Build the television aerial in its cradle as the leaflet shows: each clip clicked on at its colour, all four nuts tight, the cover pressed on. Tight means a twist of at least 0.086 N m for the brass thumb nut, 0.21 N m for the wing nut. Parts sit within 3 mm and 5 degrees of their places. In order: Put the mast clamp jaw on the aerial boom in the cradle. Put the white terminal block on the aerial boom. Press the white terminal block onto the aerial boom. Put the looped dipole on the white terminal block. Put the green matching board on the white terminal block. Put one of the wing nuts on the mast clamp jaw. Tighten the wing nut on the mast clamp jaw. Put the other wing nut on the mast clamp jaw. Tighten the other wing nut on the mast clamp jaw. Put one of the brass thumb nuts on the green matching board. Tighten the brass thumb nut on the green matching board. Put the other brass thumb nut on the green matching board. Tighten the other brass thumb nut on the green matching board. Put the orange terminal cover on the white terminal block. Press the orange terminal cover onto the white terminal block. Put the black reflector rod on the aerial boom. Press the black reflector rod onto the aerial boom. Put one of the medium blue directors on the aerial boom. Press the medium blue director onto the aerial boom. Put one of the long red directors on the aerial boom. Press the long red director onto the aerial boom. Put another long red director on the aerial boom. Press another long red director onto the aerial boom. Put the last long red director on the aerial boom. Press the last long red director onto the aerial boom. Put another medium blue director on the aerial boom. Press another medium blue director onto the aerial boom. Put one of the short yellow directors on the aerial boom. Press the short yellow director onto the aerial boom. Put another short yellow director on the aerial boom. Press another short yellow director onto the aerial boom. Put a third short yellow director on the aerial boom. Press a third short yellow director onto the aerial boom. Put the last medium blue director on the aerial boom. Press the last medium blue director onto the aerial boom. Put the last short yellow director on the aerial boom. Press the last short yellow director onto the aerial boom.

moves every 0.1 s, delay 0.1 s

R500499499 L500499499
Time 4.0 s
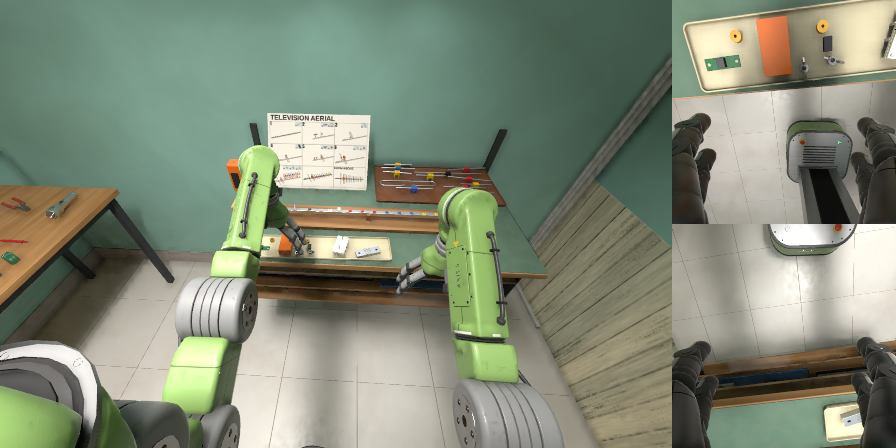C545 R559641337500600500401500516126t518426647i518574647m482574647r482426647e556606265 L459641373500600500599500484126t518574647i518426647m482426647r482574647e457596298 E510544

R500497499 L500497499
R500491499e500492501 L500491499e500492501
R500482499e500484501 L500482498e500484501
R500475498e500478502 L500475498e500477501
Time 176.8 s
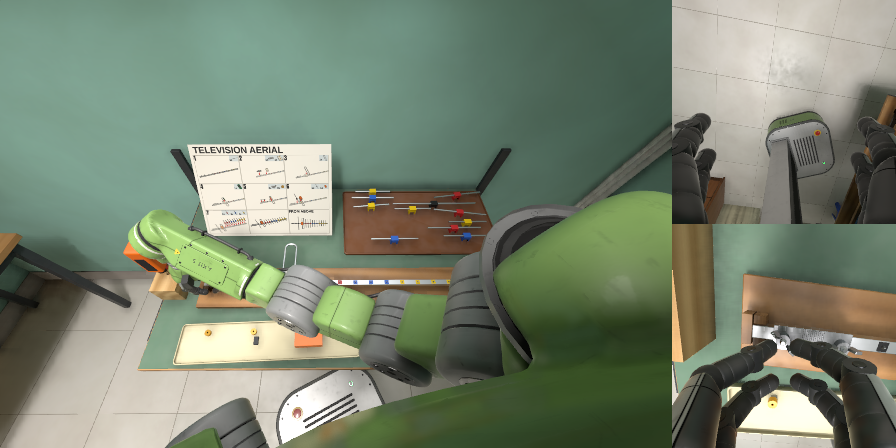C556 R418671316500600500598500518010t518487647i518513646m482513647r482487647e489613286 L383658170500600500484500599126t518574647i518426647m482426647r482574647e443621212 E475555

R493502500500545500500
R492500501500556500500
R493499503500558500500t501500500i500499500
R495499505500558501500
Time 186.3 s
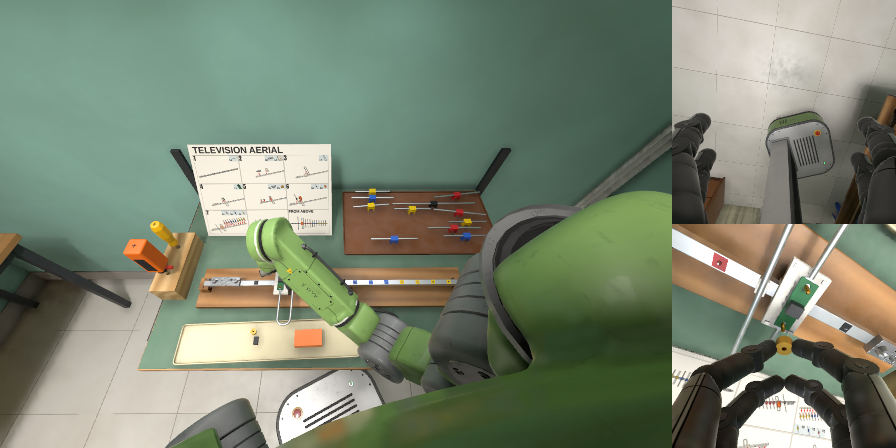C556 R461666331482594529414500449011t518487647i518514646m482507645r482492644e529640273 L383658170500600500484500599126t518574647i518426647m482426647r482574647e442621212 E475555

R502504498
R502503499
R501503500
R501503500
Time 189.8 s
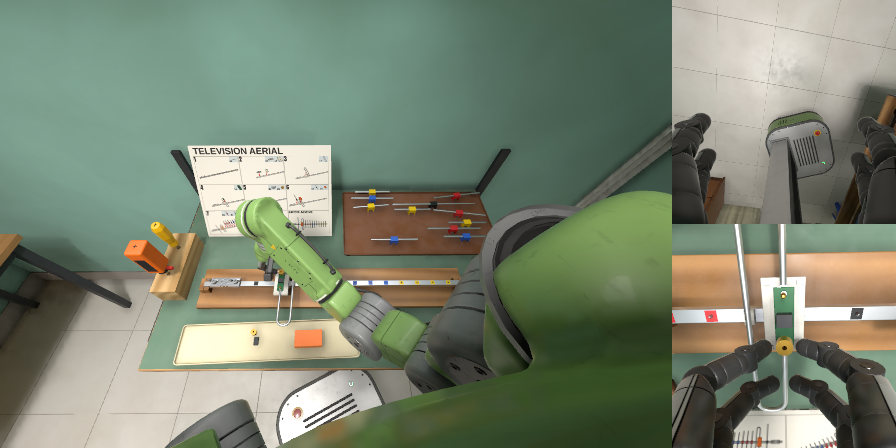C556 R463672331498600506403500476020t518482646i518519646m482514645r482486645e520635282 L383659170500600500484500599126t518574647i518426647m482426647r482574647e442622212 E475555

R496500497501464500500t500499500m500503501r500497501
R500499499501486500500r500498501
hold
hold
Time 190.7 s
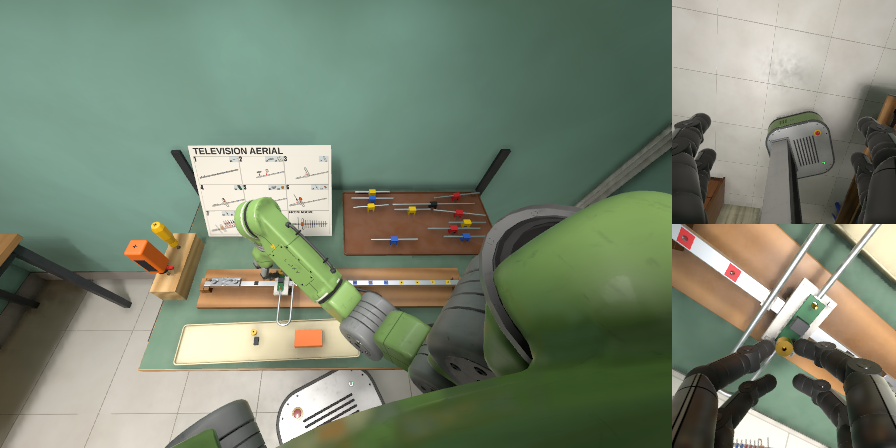C556 R461672331496600505422501437015t518485646i518516646m482514646r482486647e520634281 L383659170500600500484500599126t518574647i518426647m482426647r482574647e442622212 E475555

R502499500500505501500t500505498i500492497m500492497r500508497
R504499501500525500500t500509496i500487495m500489495r500512495
R507500502500547500500t500508497
R509499502500558500500t500509497i500487495m500493498r500507497
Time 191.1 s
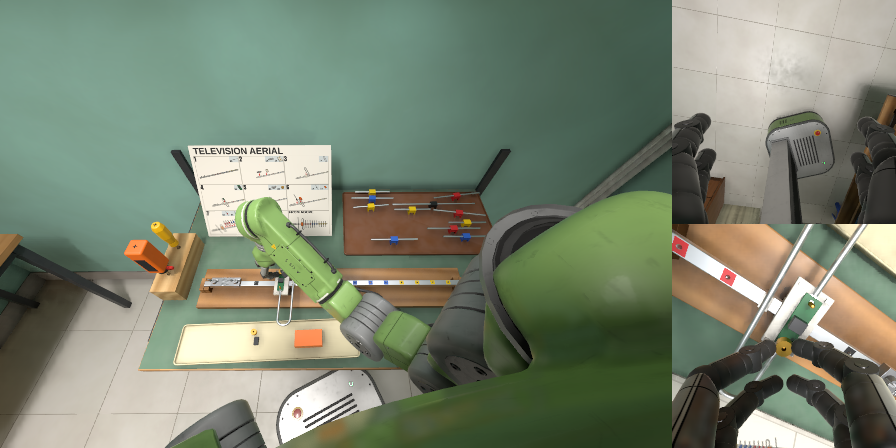C556 R462672331498600506409500458011t518486646i518514646m482507643r482494644e520635282 L383659170500600500484500599126t518574647i518426647m482426647r482574647e442622212 E475555

R510499501500559501500m500494498
R510499499500560501500e501498500 Le500501500
R509499497500556500500
R506500497500535500500
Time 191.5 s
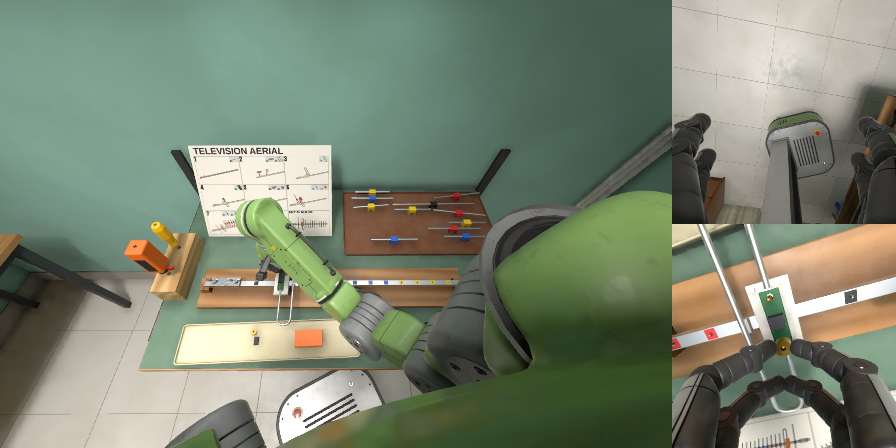C556 R466673331503600506409500542010t518487646i518513646m482507644r482494644e521636281 L383660170500600500484500599126t518574647i518426647m482426647r482574647e442623212 E475555

R503500499500514500500t500507497i500489496m500496498r500504498
Ri500490496
R501499500r500504499
Rt500505498i500493497m500497499r500503499
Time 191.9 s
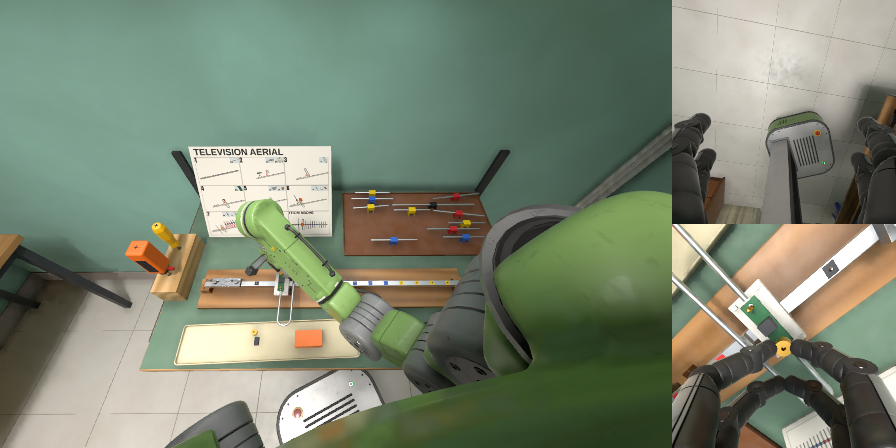C556 R466673331504600505421500561011t518487646i518513646m482507644r482494644e520636282 L383660170500600500484500599126t518574647i518426647m482426647r482574647e442623212 E475555

Rt500502500i500498500m500499500r500501500
R501499500500495500500t500499500i500501500m500501500r500500499
R498500501500475500500i500501500m500501500r500499500e502495499 Le500501500
R495500502500454500500t500498500i500502500m500502500r500498500
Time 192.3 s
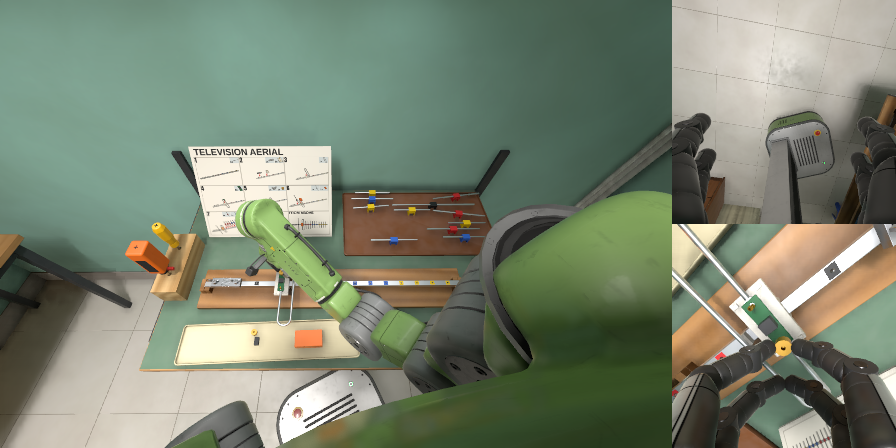C556 R466673331504600506412500548014t518485647i518515646m482508644r482493644e520636282 L383660170500600500484500599126t518574647i518426647m482426647r482574647e442623212 E475555

R493500501500443500500t500498500i500502500m500503500r500497500
R493500500500440500500t500497500i500503500r500497500
R493499498500439501500t500499500i500501500m500505501r500495501
R494499498500444501500t500499500i500501500m500506502r500494502
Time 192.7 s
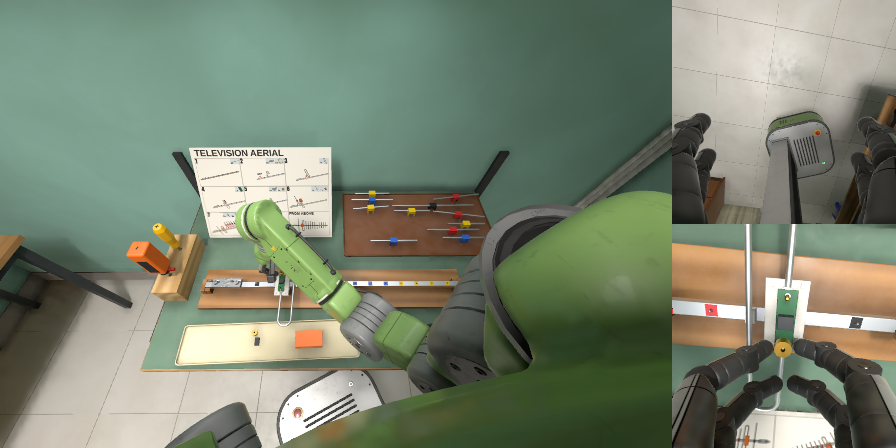C556 R462674331498600506406500465019t518482647i518517646m482511644r482490644e521634281 L383661170500600500484500599126t518574647i518426647m482426647r482574647e442624212 E475555

R497499498500465500500m500506502r500494502
R500499499500486500500r500495502
R501500499m500503501r500496501
hold
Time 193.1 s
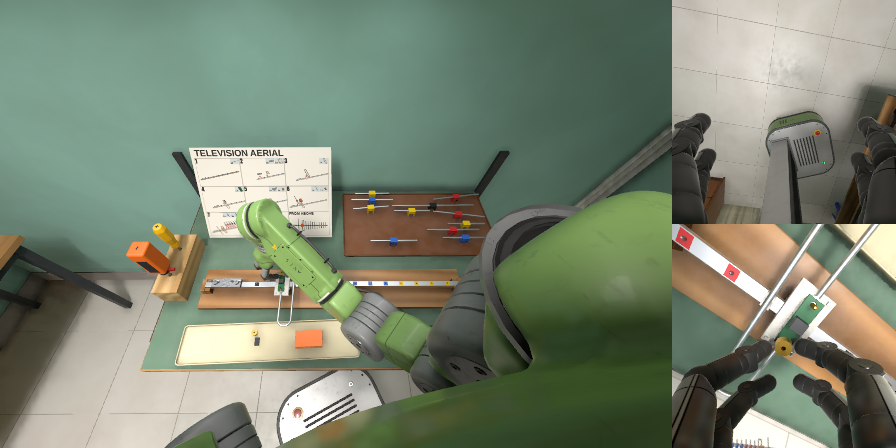C556 R461674331496600505422500437019t518482647i518518646m482516646r482484646e521634281 L383661170500600500484500599126t518574647i518426647m482426647r482574647e442624212 E475555

Rt500503500i500497500m500498500r500503500
Rt500505500i500495500m500496500r500505500
hold
Rt500504498i500495498m500495498r500505498
Rt500506497i500491496m500491496r500508496
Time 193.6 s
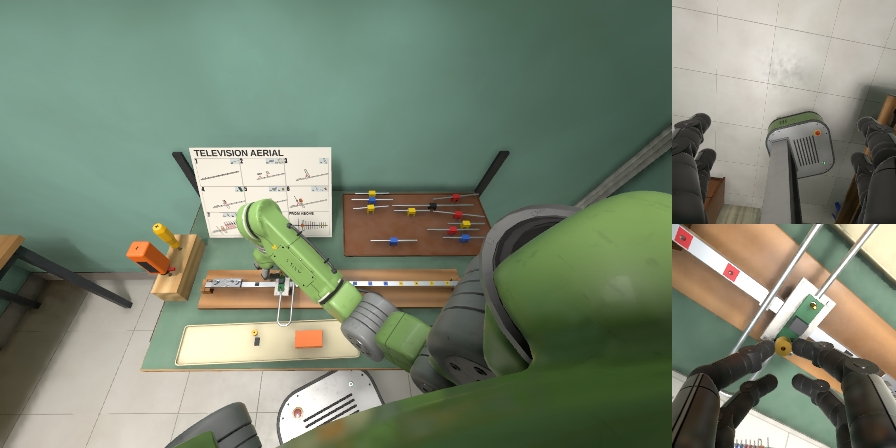C556 R461674331496600505422500438013t518486647i518514647m482514646r482487647e521634281 L383661170500600500484500599126t518574647i518426647m482426647r482574647e442624212 E475555

Rt500508496i500488495m500489495r500510495
R502499500500505500500
R504499501500525500500t500508497i500488495r500506498
R507499502500547500500
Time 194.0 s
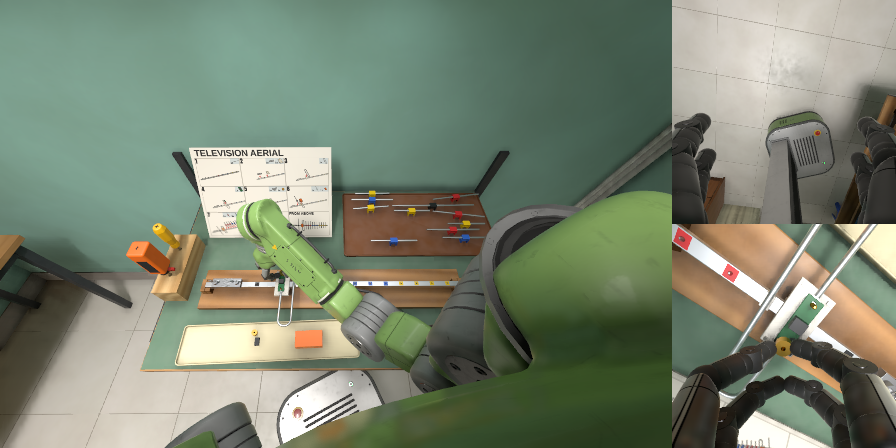C556 R461674331496600505418500443010t518487646i518513646m482506643r482493643e521634281 L383661170500600500484500599126t518574647i518426647m482426647r482574647e442624212 E475555

R509499502500558500500m500495499
R510499500500560500500
R510499498500560500500
R509499497500556500500
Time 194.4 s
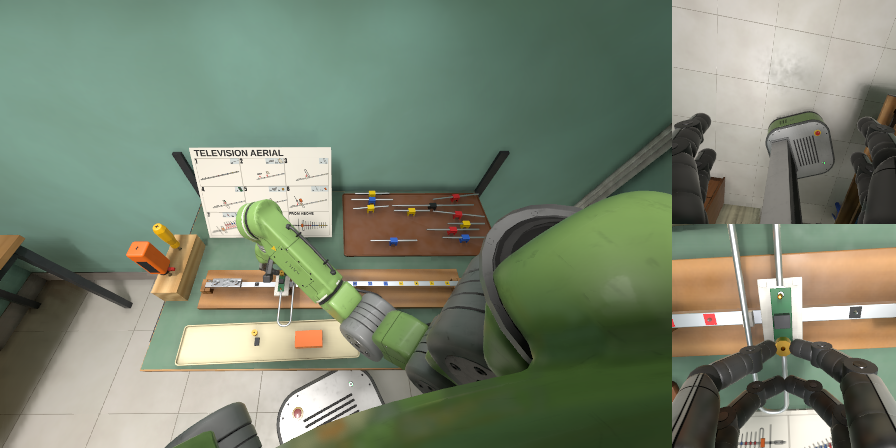C556 R465674331502600506403500523010t518487646i518513646m482506644r482494643e521636281 L383661170500600500484500599126t518574647i518426647m482426647r482574647e442624212 E475555

R505499498500536500500
hold
hold
hold
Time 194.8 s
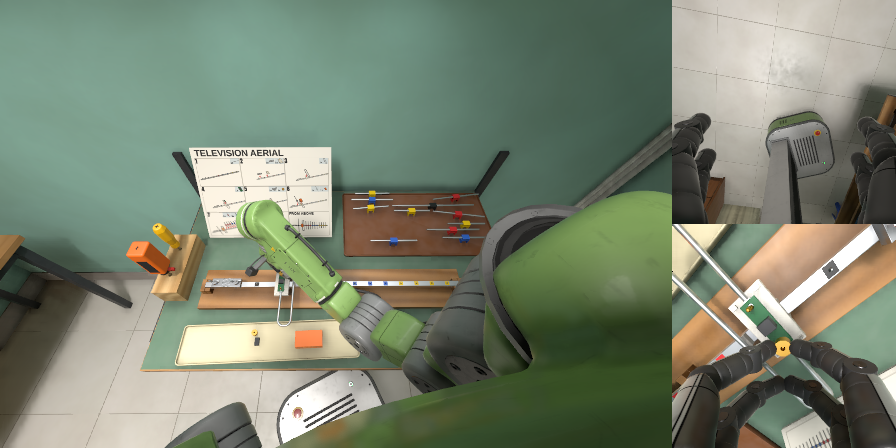C556 R466674331504600505421500561010t518486646i518513646m482506644r482494644e520636282 L383661170500600500484500599126t518574647i518426647m482426647r482574647e442624212 E475555

Rt500504498i500494498m500498499r500502499
R501499500500495500500t500501500i500499500m500499500r500501500
R498499501500475500500t500499500i500501500m500501500r500499500
R496500502500454500500t500498500i500502500m500502500r500498500
R494500502500443500500t500498500i500502500m500503500r500498500
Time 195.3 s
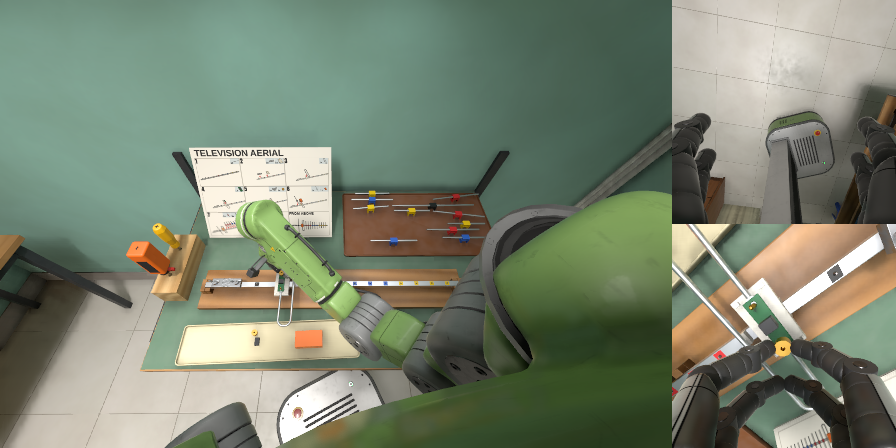C556 R466674331504600506412501548013t518485647i518514646m482507644r482493644e520636282 L383661170500600500484500599126t518574647i518426647m482426647r482574647e442624212 E475555

R493500500500440500500t500498500i500502500m500503500r500497500
R493499498500440501500r500498500
R494499497500444501500m500505501r500495501
R497499498500465500500i500501500m500506502r500494502
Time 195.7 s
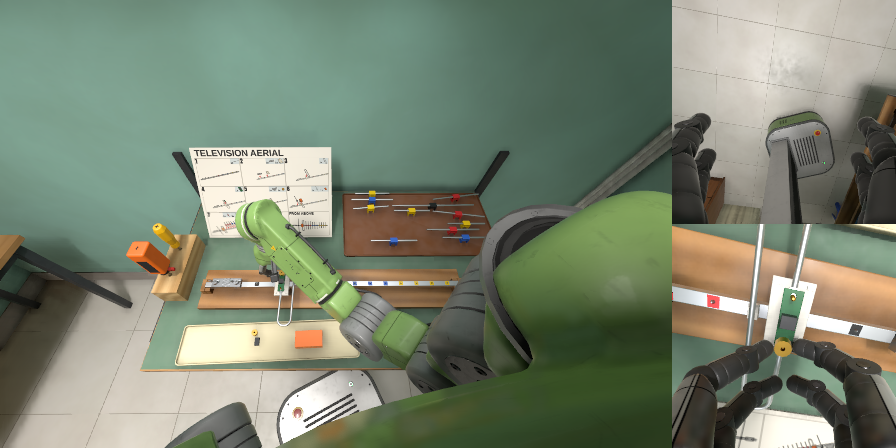C556 R462674331497600506410500456018t518483646i518516646m482510644r482490644e521635281 L383661170500600500484500599126t518574647i518426647m482426647r482574647e442624212 E475555

R500499499500486500500t500499500i500501500m500506502r500494502
R501500499i500501500m500505501r500495501
Ri500501500m500503501r500497501
Rt500503500i500498500m500499501r500501501
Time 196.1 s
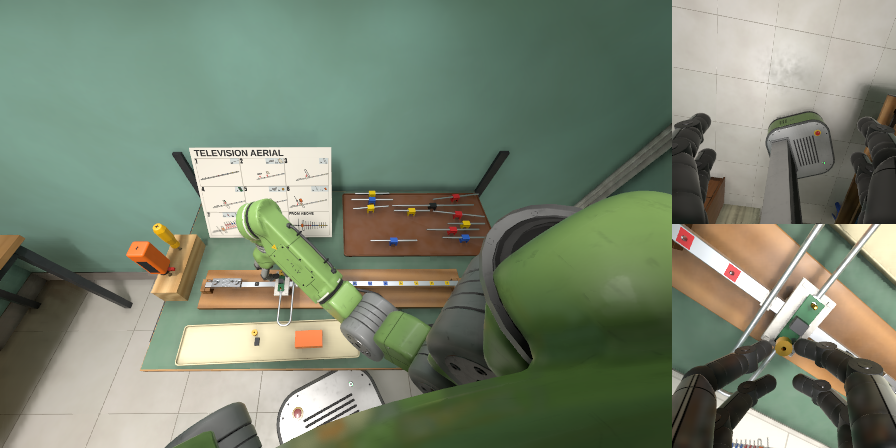C556 R461674331496600505422500437019t518482646i518517646m482517646r482483646e521634281 L383661170500600500484500599126t518574647i518426647m482426647r482574647e442624212 E475555

Rt500505500i500496500m500496501r500503501
R501499500501501500500r500504500
Rt501501499m500497499r500503499
Rt501504498i500494497m500494497r500507497
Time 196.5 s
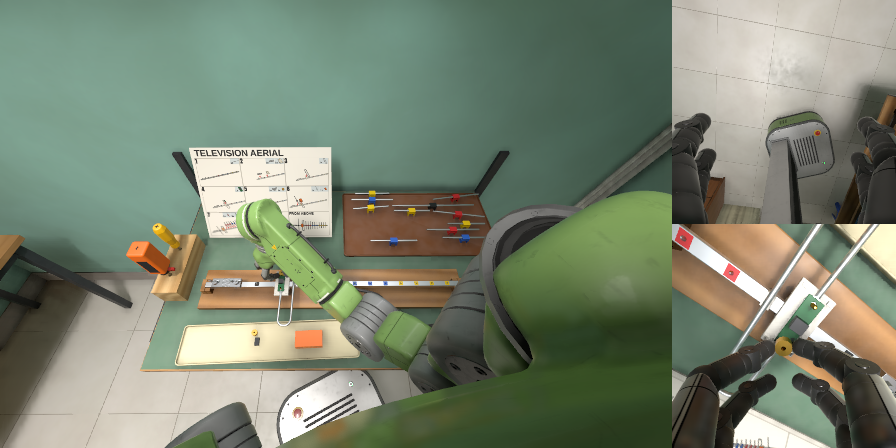C556 R461674331496600506421500438014t518485647i518515647m482514647r482486647e521634281 L383661170500600500484500599126t518574647i518426647m482426647r482574647e442624212 E475555

Rt500508496i500489495m500489495r500511495
R502500500500504500500t500509497i500488495r500510496
R505499501500525501500m500492497r500507497
R508499502500547501500
